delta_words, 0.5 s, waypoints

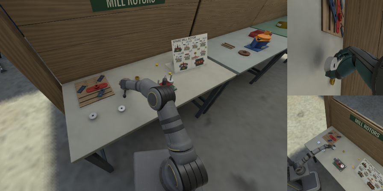R -135 615 640, 34 80 50, -82 0 57, 42, tips 13 12 104, 18 67 105, 3 66 105. Base. Head -6 49. Camera 670, 0 75 66, 100 0 0

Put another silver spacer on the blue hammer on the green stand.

R right 137 up 64 near 3 cw 14 close 15t503536489i499476495m500487497 E499500
